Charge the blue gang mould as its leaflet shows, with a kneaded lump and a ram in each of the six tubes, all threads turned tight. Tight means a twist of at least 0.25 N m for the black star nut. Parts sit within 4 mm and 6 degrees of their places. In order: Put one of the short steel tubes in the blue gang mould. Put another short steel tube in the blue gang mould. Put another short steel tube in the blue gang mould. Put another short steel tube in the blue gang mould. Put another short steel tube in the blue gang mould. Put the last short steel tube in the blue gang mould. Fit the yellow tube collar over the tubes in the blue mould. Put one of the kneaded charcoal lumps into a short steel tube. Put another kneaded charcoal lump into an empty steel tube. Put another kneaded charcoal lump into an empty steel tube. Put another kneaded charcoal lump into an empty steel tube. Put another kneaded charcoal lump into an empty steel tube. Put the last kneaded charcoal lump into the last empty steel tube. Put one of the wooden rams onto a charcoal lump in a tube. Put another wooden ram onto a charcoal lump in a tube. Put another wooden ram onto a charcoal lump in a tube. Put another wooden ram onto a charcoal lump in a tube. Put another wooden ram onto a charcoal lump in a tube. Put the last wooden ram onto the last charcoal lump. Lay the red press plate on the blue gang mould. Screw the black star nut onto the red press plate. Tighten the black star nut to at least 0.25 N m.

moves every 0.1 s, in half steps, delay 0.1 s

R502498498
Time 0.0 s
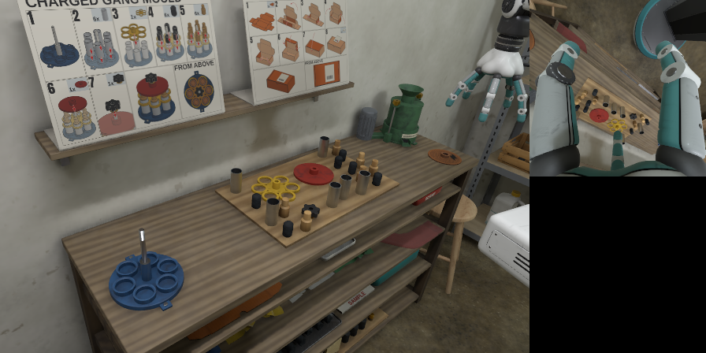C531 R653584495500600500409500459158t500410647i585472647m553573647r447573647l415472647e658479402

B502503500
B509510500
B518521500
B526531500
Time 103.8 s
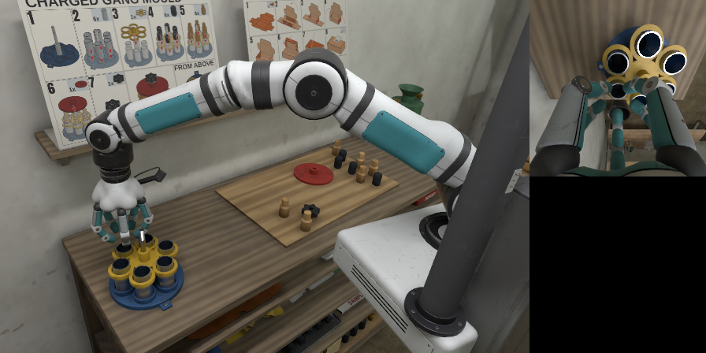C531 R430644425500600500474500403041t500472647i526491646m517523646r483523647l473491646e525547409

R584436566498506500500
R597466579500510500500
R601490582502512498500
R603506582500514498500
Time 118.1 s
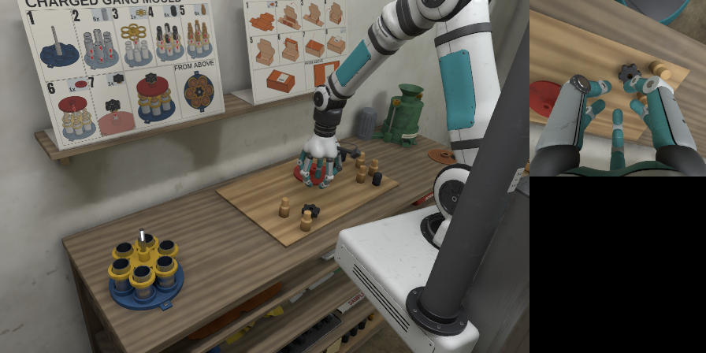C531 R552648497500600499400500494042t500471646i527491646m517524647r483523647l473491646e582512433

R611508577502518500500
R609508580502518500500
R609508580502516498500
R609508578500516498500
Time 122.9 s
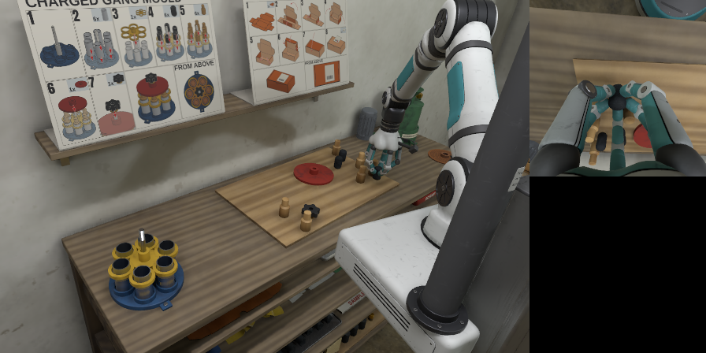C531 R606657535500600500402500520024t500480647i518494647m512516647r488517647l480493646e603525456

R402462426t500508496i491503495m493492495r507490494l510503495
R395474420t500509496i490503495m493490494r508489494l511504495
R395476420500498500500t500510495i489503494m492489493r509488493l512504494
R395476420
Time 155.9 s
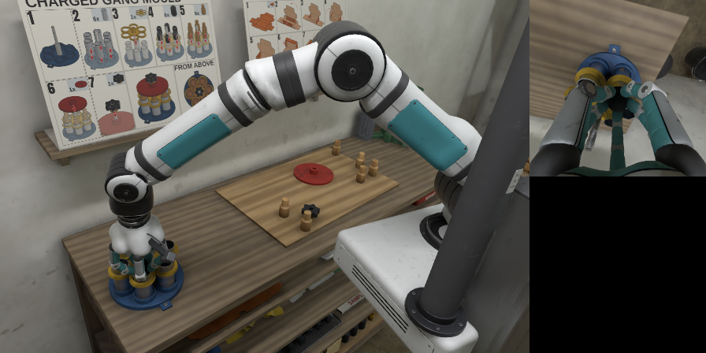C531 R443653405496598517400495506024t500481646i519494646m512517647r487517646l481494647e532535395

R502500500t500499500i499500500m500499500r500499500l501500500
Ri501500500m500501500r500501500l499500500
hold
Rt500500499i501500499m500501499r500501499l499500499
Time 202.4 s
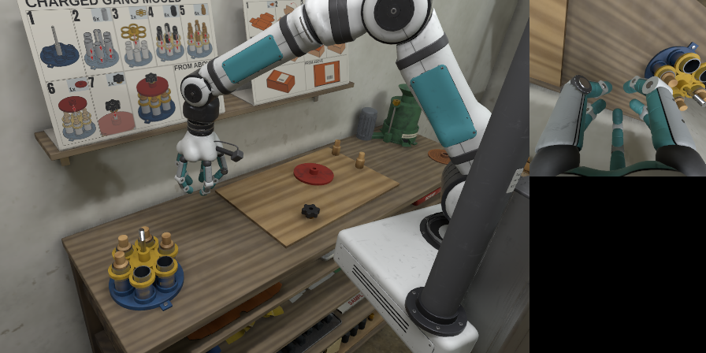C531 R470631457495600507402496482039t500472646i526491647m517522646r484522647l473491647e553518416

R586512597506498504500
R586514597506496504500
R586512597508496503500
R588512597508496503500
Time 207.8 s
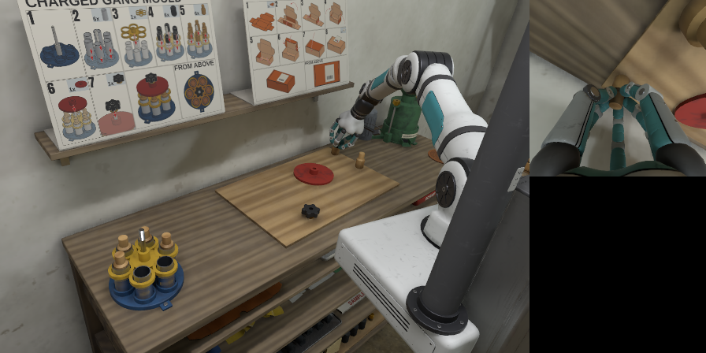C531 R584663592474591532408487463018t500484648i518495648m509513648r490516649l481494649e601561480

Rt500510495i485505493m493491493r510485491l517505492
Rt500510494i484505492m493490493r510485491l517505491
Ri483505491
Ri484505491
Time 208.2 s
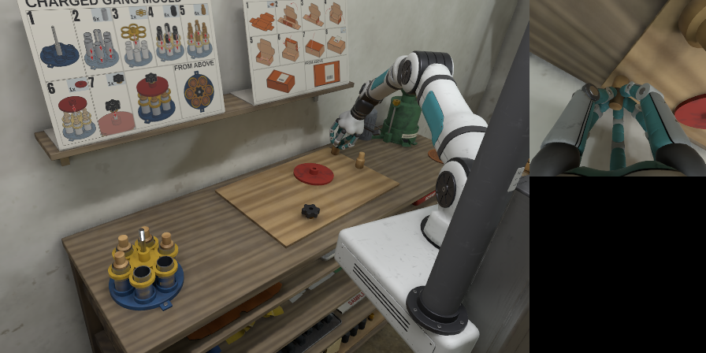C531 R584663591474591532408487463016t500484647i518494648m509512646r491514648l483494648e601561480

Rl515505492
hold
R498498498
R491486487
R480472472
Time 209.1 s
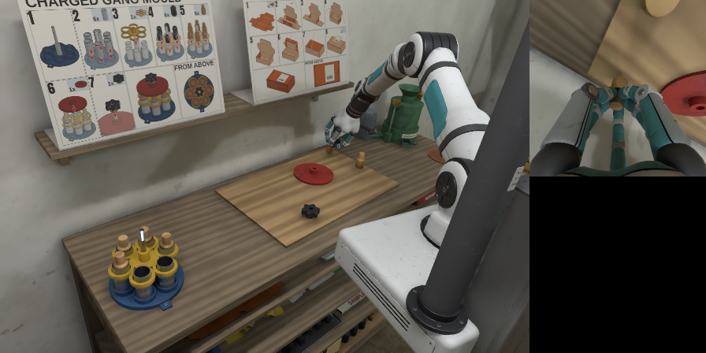C531 R574657578474591532408487463015t500484647i514495646m509511646r492514648l483494647e595542470

R423478392m491492493r506485492
R423480394
R423480394496500500500
R425480394496500498500i490503495
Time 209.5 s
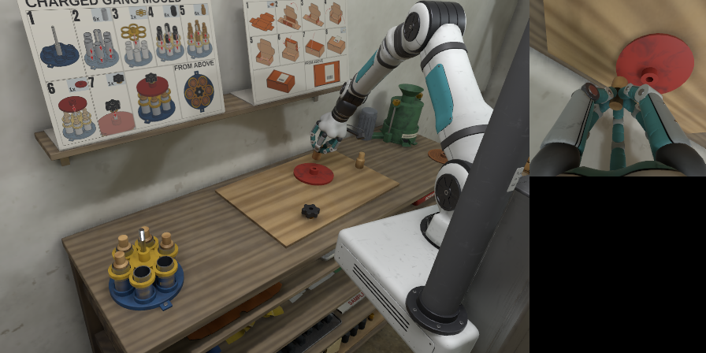C531 R557653555475592532408488464015t500484647i514496646m509512646r491514648l483494648e587528458

R425480394
R425480394
R425480394496498500500
R425478394
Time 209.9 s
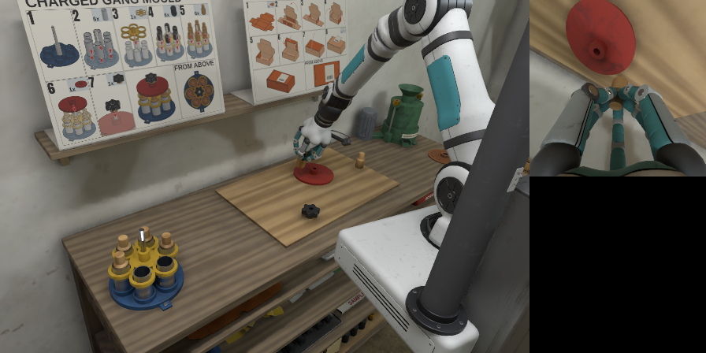C531 R540649533476592530408488464015t500484647i514496646m509512646r491514648l483494648e581518444

R425478394498500498500
R425480394498500498500
R425480394
R425480396498500500500
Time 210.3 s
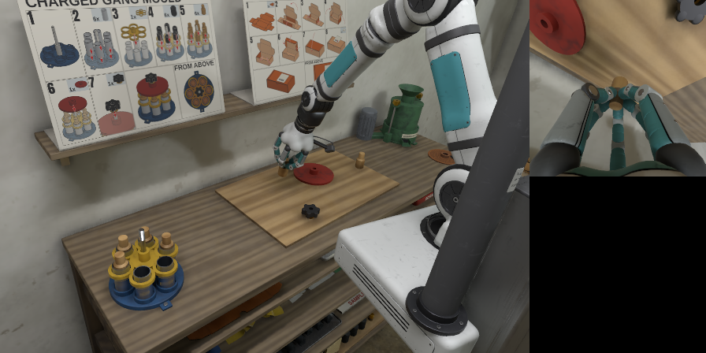C531 R523645510477593529408489464015t500484647i514496646m509512646r491514648l483494648e576513431

R425480396496500500500i491502496l515506492
R425480394
R425478394
R425478394498500500500
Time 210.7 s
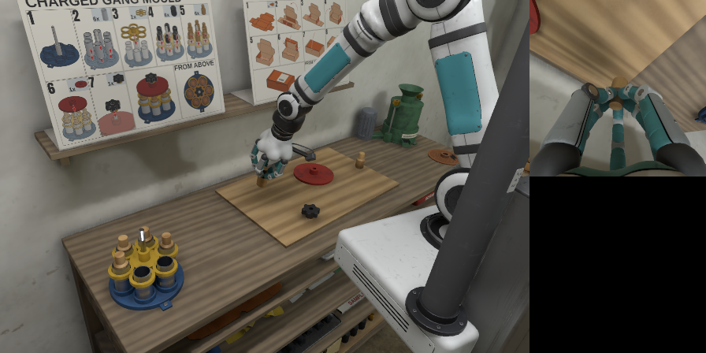C531 R505641487478593528407489464015t500484647i514495647m509512646r491514648l483494648e573510420

R425480394
R425480394496500498500
R425480394
R425480394
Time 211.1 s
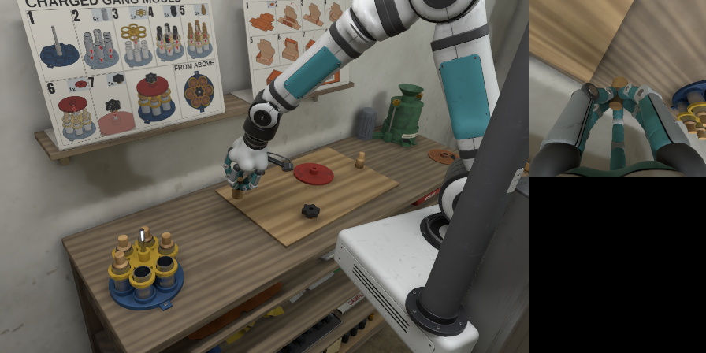C531 R490637467479594527407489464015t500484647i514495647m509512646r491514648l483494648e570509414

R427480393498500500500
R427478395t500511494i491501496m492492494r506484492l515507492
R425478396496500500500
R425480394
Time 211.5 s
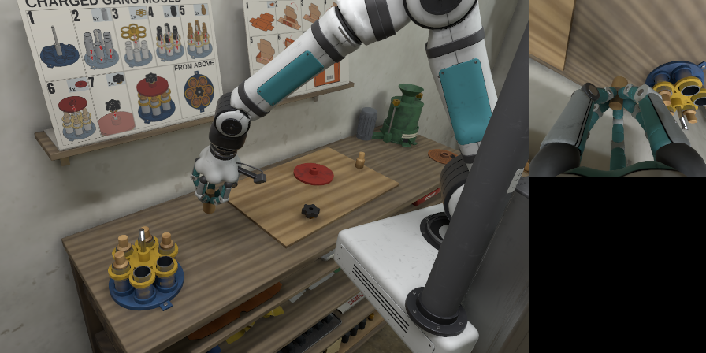C531 R471632442480594526407490464015t500484647i514495647m509512646r491514648l483494648e562511405

R425484394
R425486396498500500500
R430498399
R436512407
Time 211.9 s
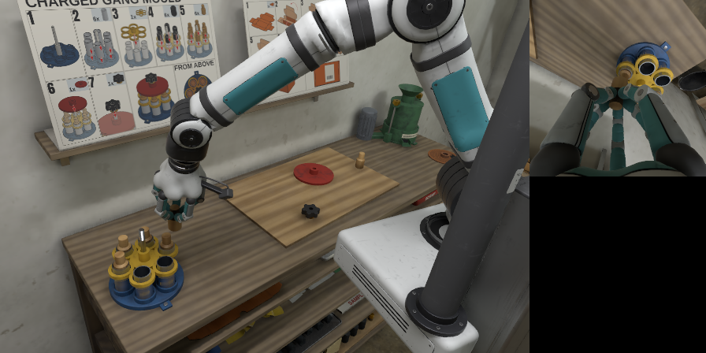C531 R456630422480595525407490465015t500484647i514495647m509512646r491514648l483494648e554515400

R450528428498498500500
R466538449
R482540471i492501496m492493494r506484491l515507491
R493534489
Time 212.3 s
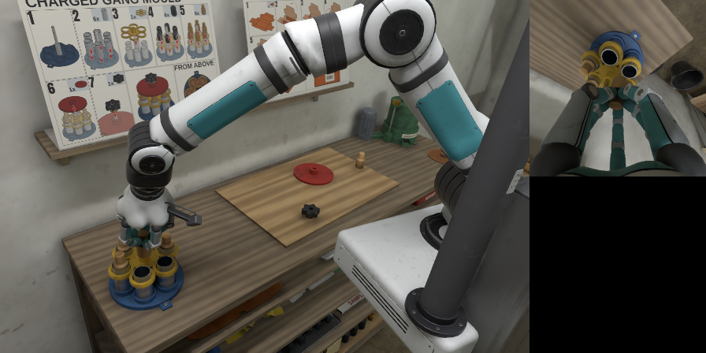C531 R444635406481595525407490464015t500484647i514495647m509512646r491514648l483494648e544522394

R500520498
hold
Rt500509496i496501498m495496497r504487494l511506494
R504498500
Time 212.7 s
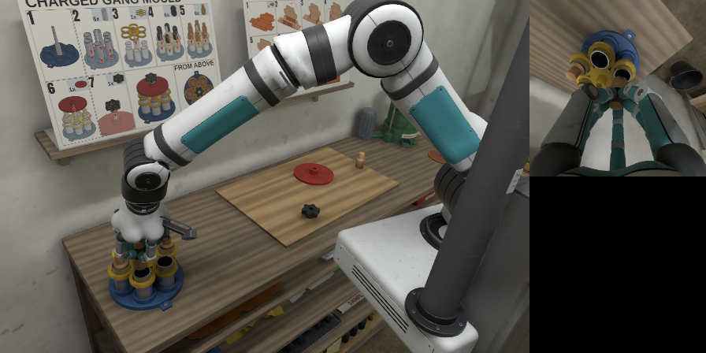C531 R443640405480595524407490464016t500484647i514495647m508512646r491514648l483494648e541525393

hold
Rt500509495m494495496r504487493l512506493
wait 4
R504498502
hold
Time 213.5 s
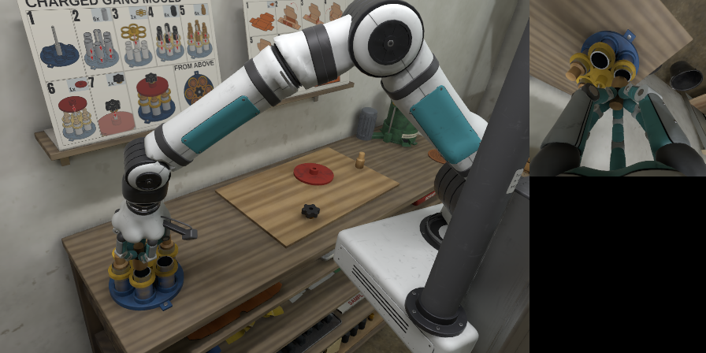C531 R443640404480595524407490464016t500484647i515495647m509513646r490514648l483495648e541525393

hold
hold
R502502502494500494500
R502506502487500491500
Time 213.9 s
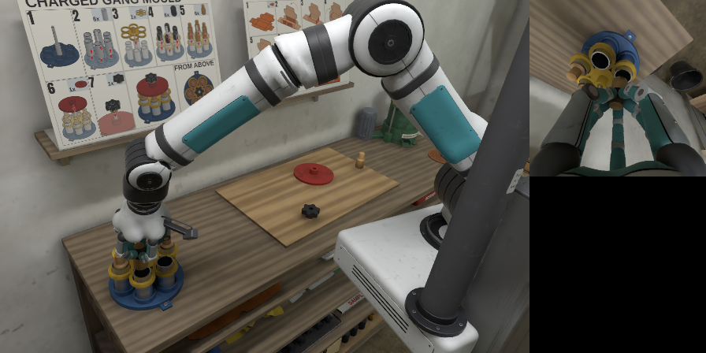C531 R443641405482596522407490464016t500484647i515495647m509513646r490514648l483495648e541525394

R502512502489500493500
R502514502
R504514500
R504516500
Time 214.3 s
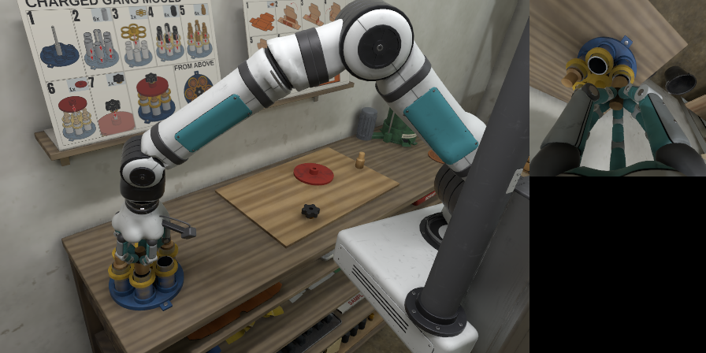C531 R443644405485597518407492465016t500484647i515495647m509513646r490514648l483495648e539527395

R504522500l511506494
R502528500
R502526500
R502518500
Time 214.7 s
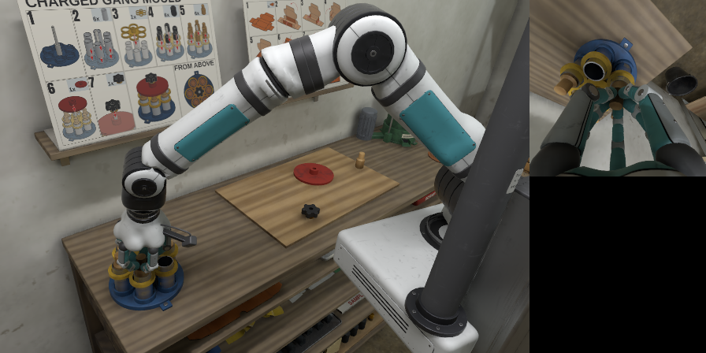C531 R443649405485597518407492465016t500484647i515496647m509513646r490514648l483495648e537529395

R504508500
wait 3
R502498500t500504498i498500499m497497498r502493497l506503497
R502500500t500499500i499500500m500499500r500499500l501500500
Ri501500500m500501500r500501500l499500500
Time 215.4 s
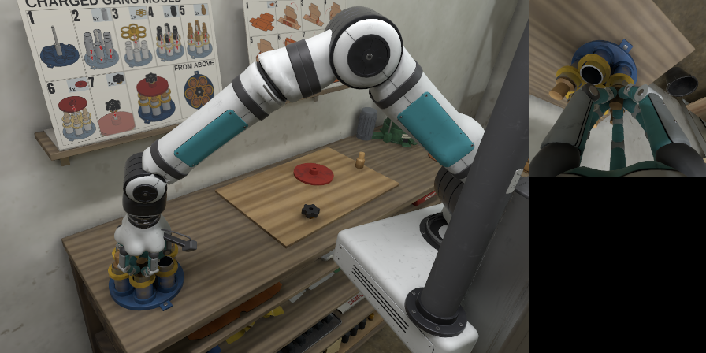C531 R443651405485597518407492465017t500484647i515495647m509513646r490514648l483495648e536530395

Rm500501500r499501500
Rt500500499i501500499m500501499l499500499
R502494502t500499500i502499500m501501500
R504476502t500495500i505498500m503504500r497503499l495499499
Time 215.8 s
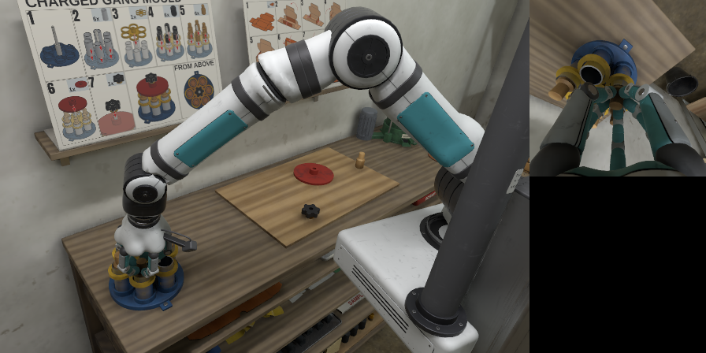C531 R443651405485597518407492465020t500482647i516495647m510514646r489516649l481494648e536530395

R508452505t500492500i508497500m505507500r495506498l493498499
R526432524l494498500
R546424546m503504500r497504499l497499500
R568438571r499501500
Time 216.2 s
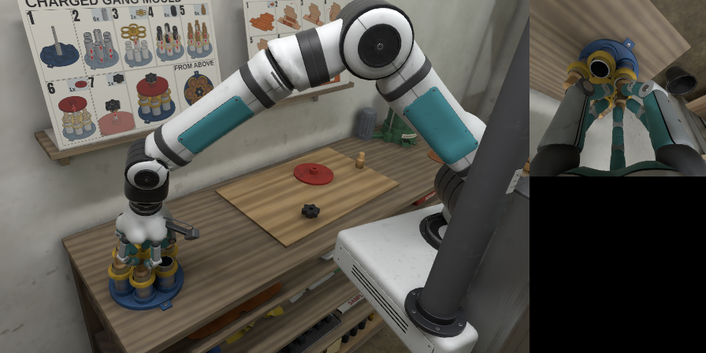C531 R447641408484597518407491465033t500475647i523493647m514520646r485521647l476492647e545522397

R583462586498500498500
R590484593498498496500
R590498595498498496500
R590506595498498496500
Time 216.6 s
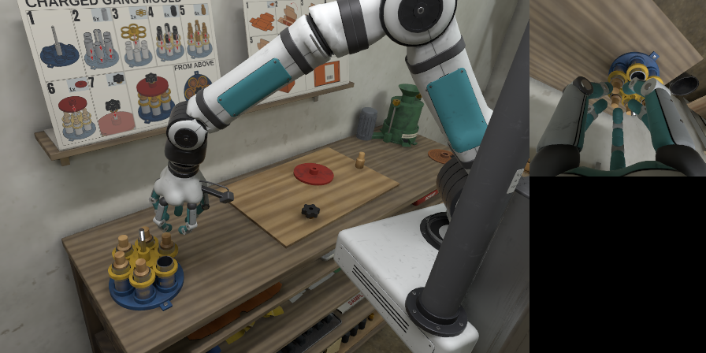C531 R465634427485598516407492464035t500474647i524492647m514521646r485521647l475492647e558513404

R590508595498498496500
R590508595498498496500
R592508595498498496500
R592508595498498496500
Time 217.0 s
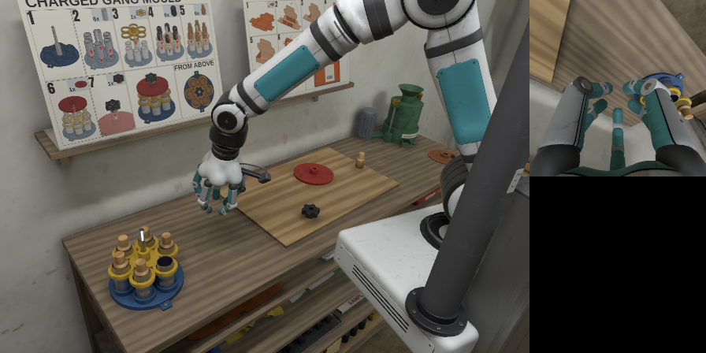C531 R484636447487598513408493462035t500474647i524492647m514521646r485521647l475492647e567509411

R592508595498498496500
R590508595498498496500
R590508593498498496500
R592508593498498496500
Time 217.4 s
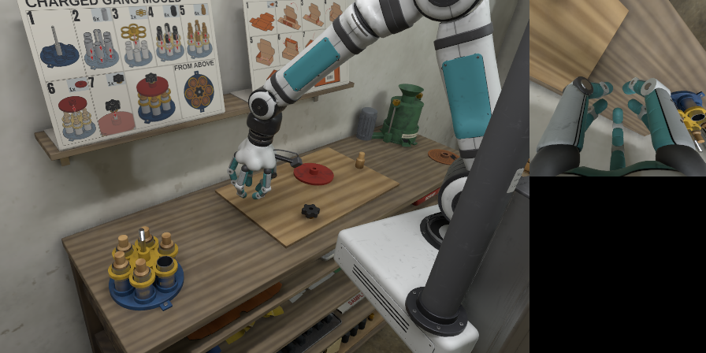C531 R504638467489599510408494461035t500474647i524492647m514521646r485521647l475492647e574508417

R592508595498498496500
R592508595498498494500
R590508595
R590508593500498496500
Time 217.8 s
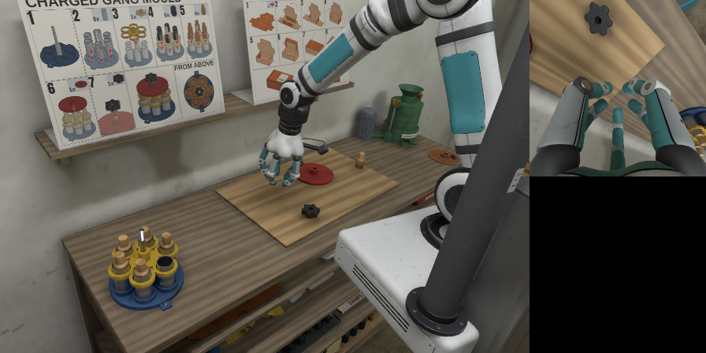C531 R524640488491599507409495460035t500474647i524492647m514521646r485521647l475492647e578510426

R590508593498498496500
R590506595498498496500
R592508595500498496500
R592508595500498496500
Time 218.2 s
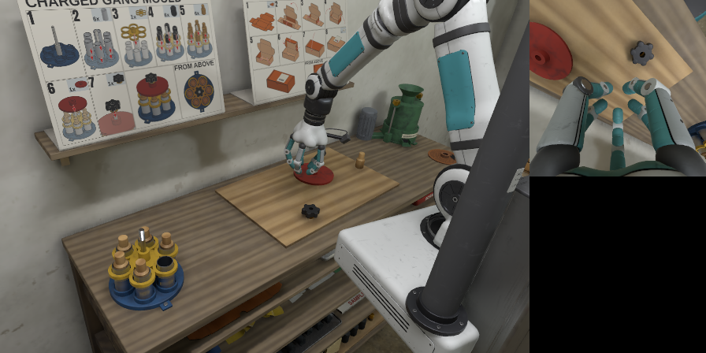C531 R541642505493600505409496458035t500474647i524492647m514521647r485521647l475492647e581512434

R590508593498498494500
R590508593498496494500
R590508595
R592508595500498496500
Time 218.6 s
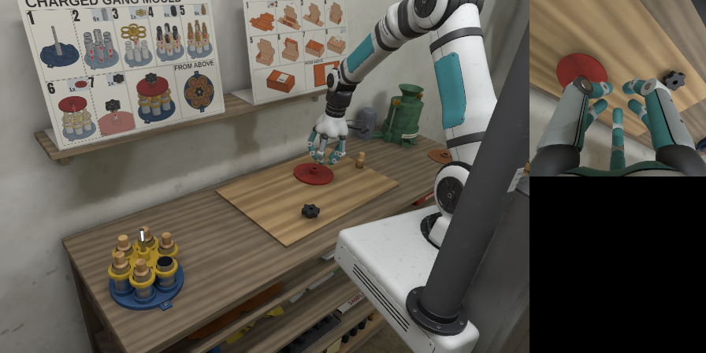C531 R561644526496600503410498456035t500474647i524492647m514521647r485521647l475492647e586519447

R590508593498498496500
R590508593498498496500
R590510593500498496500
R585510587500498496500
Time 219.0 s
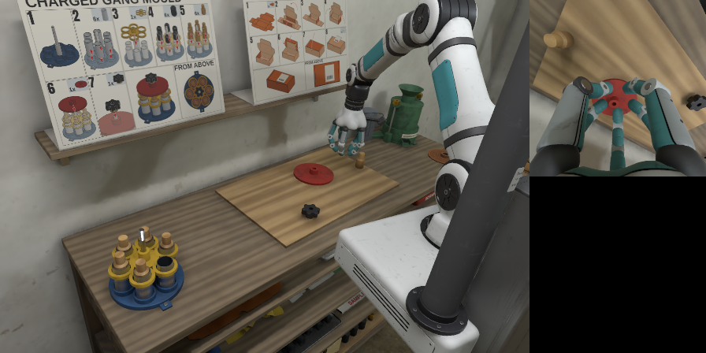C531 R583647549498600500411499455035t500474647i524492647m514521647r485521647l475492647e595533463

R579512580
R566514567
R550516552
R533520533
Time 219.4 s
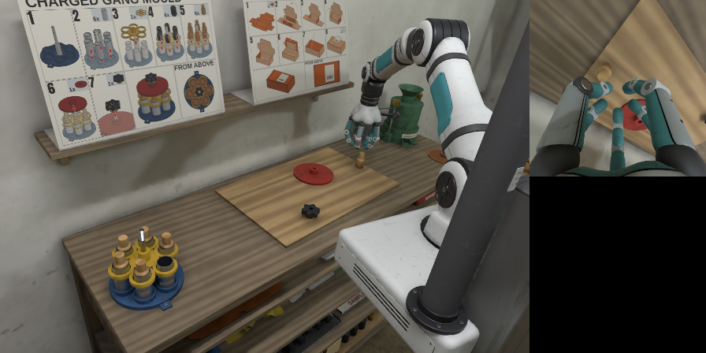C531 R599650565500600500411499454035t500474647i524492647m514521646r485521647l475492647e601546473

R518522519
R508514505
R502504500
hold
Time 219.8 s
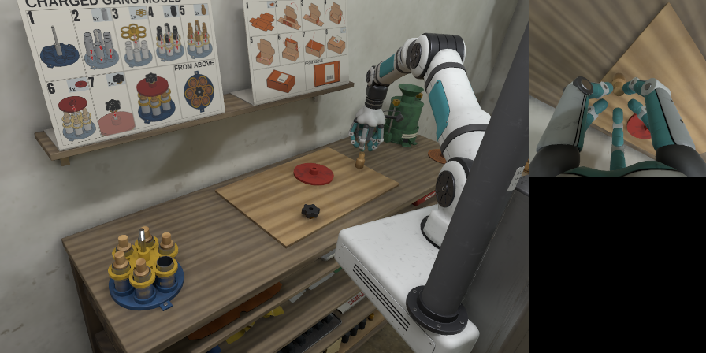C531 R603654569500600500411500454035t500474647i524492647m514521647r485521647l475492647e602550475

hold
hold
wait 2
R500498496
R498498496
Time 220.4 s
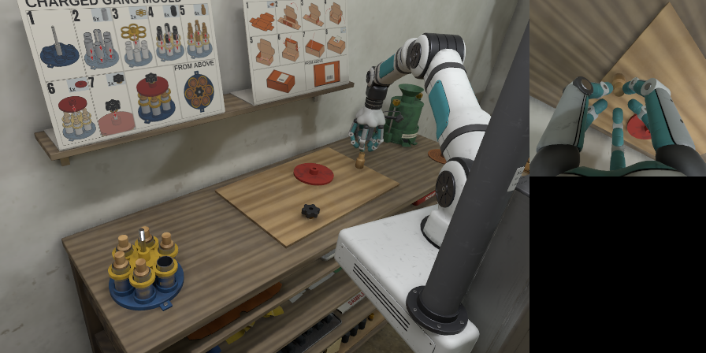C531 R603654569500600500411500454035t500474647i524492647m514521647r485521647l475492647e602550475

hold
hold
hold
R500514496
R500532496
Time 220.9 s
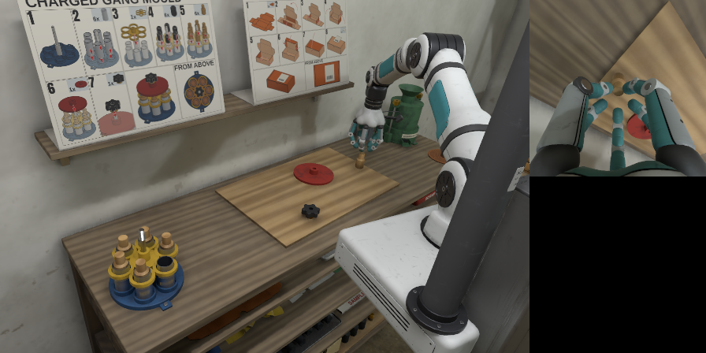C531 R602654569500600500411500454035t500474647i524492647m514521646r485521647l475492647e602550475

R500538496
R500530496
R500518496
hold
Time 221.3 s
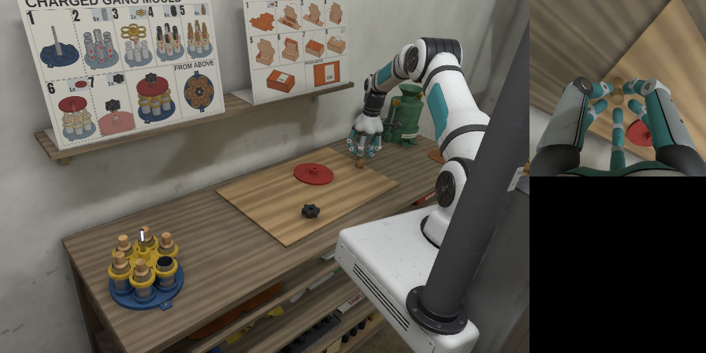C531 R602662568500600500411500454035t500474647i524492647m514521647r485521647l475492647e602553477

hold
hold
R502498498t500504500i496501500m498497500r502497500l504501500
R502500498t500507500i493502500m496494500r504494500l508502500
Rt500510500i490503500m495492500r506492500l511503500
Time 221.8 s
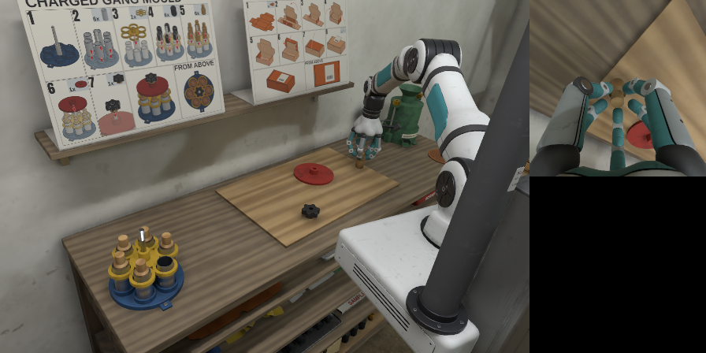C531 R602662568500600500411500454034t500475647i524493647m514520647r485521647l476492647e602553477

R500498498t500511500i489503500m494490500r507490500l511503500
Rt500504498i494502497m497496497r503496497l506502497
Rt500506496i491503494m495493495r505492495l509503494
Rt500508494i487504491m492490492r507490491l513504491
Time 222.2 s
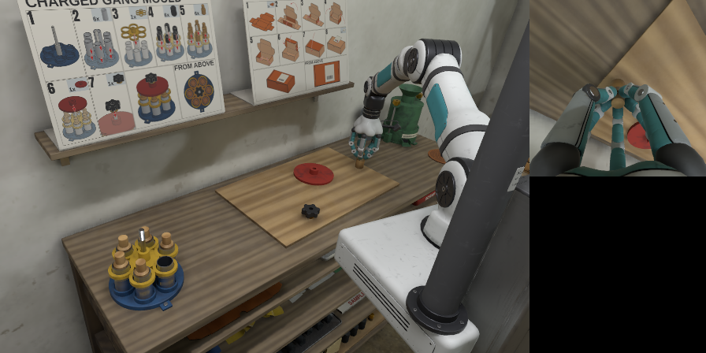C531 R602662568500600500411500454017t500484648i516495648m510514648r490514648l484495648e602553477

R500496496i488504493m493490494r507490494l512504493
R491484487
R478470476
R456468451
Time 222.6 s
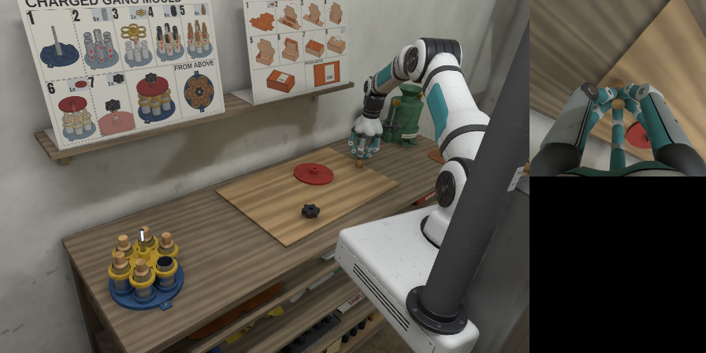C531 R601660567500600500411500454016t500484646i515495646m510513646r490513646l485495646e601549475

R436474429500498500500
R423478414
R416478408498496500500
R414480407498496500500
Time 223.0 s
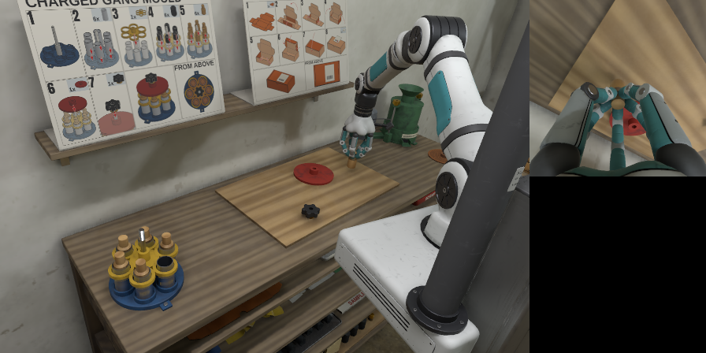C531 R586655552500600501412500453016t500484646i515495646m510513646r490513646l485495646e594535465

R414482407500496500500
R414484407500496500500
R416482406498496500500
R416482406498494500500
